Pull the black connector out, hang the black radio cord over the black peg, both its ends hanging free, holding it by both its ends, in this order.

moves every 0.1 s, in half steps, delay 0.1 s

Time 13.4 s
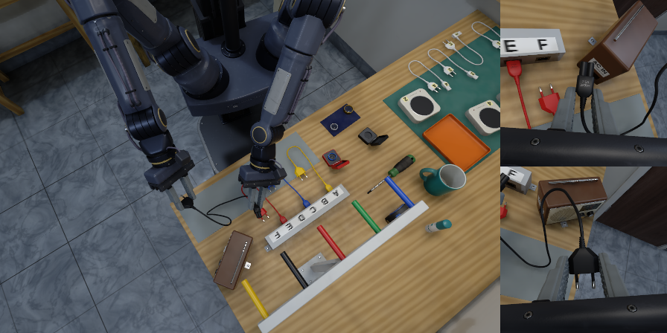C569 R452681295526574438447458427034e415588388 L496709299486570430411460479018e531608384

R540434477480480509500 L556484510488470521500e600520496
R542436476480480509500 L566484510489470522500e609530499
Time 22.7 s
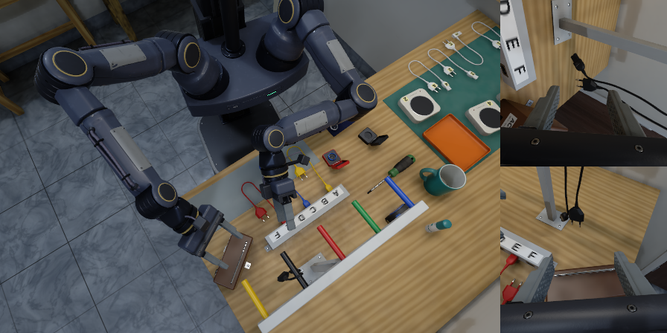C569 R482686266566563459457486411070e400620348 L517693283521554419530417452055e569681370

hold
L501496504
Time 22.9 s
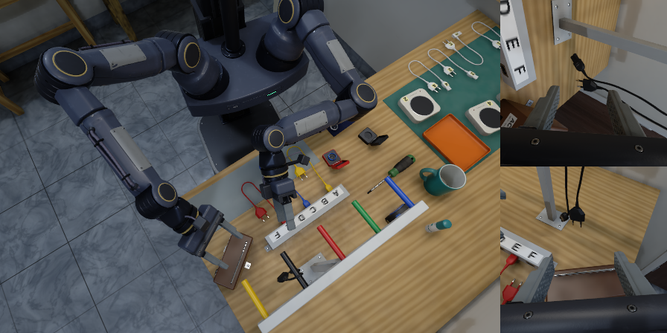C569 R482686266566563459457486411070e400620348 L517693283521554419530417452055e569681370

hold
hold
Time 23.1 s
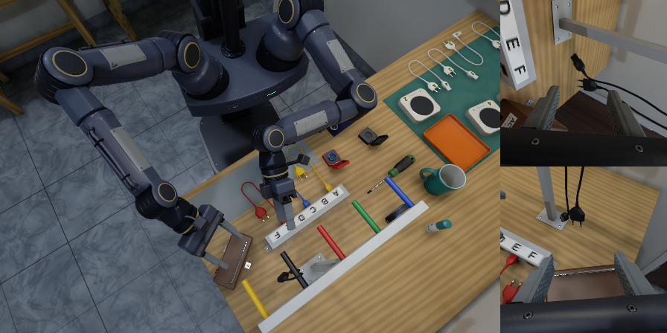C569 R482686266566563459457486411070e400620348 L517692284521554419530417452055e569681370

hold
hold
